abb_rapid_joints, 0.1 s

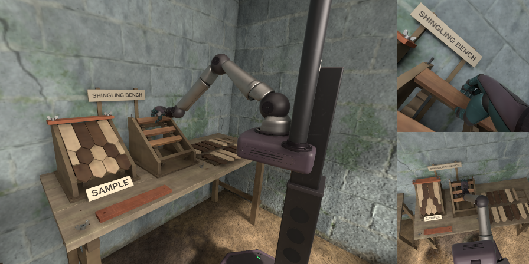R joints 12 60 16 81 12 -42 -23, 813 -39 1030, 67 -12 -73, 72 -11 68, 30, tips 15 25 124, 21 70 125, 4 70 125, -13 70 122, -28 68 110. Torso joints 770. Base. Camera -134 812 1264, 55 -80 -25, -81 -58 4
MoveAbsJ [12.4,59.7,16.3,80.6,11.6,-41.6,-22.5], vmax, fine, tool0;
g_MoveTo 30.0;
Set_thumb [14.6,24.9,123.8];
Set_index [21.2,69.8,125.2];
Set_middle [3.8,70.1,125.1];
Set_ring [-12.6,70.0,122.0];
Set_little [-27.5,67.6,109.5];
Set_torso [769.9];
Set_base [0.0,0.0,0.0];

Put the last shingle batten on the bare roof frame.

MoveAbsJ [11.9,61.7,16.1,78.7,11.7,-42.1,-22.5], vmax, fine, tool0;
g_MoveTo 14.9;
Set_thumb [15.6,57.4,111.4];
Set_index [20.5,52.0,120.1];
Set_middle [4.1,61.0,122.5];
Set_ring [-12.3,64.5,120.8];
Set_little [-27.5,67.5,109.5];
Set_base [0.1,0.0,0.0];
